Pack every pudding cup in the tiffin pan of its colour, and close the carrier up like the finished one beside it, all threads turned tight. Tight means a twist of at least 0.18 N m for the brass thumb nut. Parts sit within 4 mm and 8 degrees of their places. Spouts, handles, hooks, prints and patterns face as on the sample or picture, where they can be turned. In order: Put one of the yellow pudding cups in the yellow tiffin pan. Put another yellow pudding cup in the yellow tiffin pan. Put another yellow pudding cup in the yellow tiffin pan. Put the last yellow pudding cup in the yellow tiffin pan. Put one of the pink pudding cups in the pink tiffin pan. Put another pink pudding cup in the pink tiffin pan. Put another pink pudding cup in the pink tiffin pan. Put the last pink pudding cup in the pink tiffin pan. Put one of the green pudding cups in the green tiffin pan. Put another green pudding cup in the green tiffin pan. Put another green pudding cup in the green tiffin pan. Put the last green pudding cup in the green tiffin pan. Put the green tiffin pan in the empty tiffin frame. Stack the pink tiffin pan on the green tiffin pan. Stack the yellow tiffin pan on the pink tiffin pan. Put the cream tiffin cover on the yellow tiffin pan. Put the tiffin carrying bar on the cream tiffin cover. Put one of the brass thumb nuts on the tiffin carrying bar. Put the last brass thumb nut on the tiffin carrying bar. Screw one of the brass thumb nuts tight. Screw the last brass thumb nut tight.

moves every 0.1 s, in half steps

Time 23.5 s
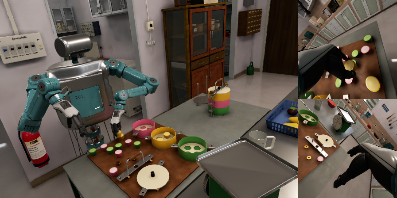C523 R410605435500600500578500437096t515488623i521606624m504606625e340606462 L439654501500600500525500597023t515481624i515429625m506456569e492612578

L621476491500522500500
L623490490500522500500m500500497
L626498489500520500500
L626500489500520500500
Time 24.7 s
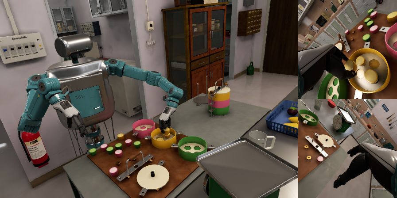C523 R410605435499600500578500437096t515488623i521606624m504606625e340606462 L509654495499600500562500579023t515481624i515429625m506455562e497599576

L519516499
L506506501
hold
hold
L501524498500502500500
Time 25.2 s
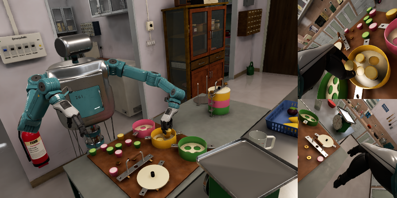C523 R410605435500600500578500437096t515488623i521606624m504606625e340606462 L511656495500600500563500578023t515481624i515429625m506455562e497599574

L502546501
L500556500500500500500
L500552500
L500542500
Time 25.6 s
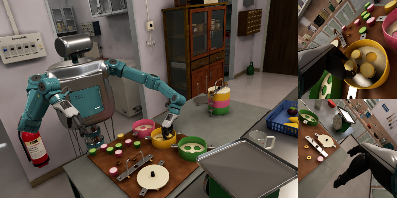C523 R410605435499600500578500437096t515488623i521606624m504606625e340606462 L511665495500600500563500577023t515481624i515429625m506455562e494603571

L500528500
L500514500
L500504500e501494498
hold
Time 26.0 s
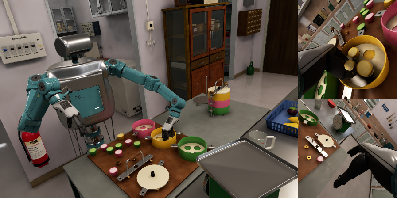C523 R410605435500600500578500437096t515488623i521606624m504606625e340606462 L511670495500600500563500578023t515481624i515429625m506455562e493604569

hold
L500498500t500492499i501508499
L500496500t500497500i500503500
L500492500t500501500i500499500
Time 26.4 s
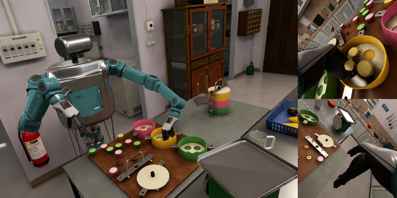C523 R410605435499600500578500437096t515488623i521606624m504606625e339606462 L511670495500600500563500578024t515481624i515429626m506455562e493604569

L500488500t500501500
L500472500t500502500i500498500
L497454501t500502500i500498500
L473442507t500505500i500493500m500500502
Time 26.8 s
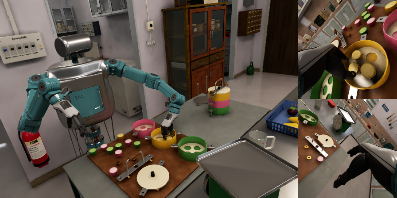C523 R410605435500600500578500437096t515488623i521606624m504606625e339606462 L510662495500600500563500578028t515483624i514426626m506455563e495602572

L443444518i500493500m500501506
L413460527t500503500m500502507
L394478532i501498500m500501507
L383492532m500500506e508490558
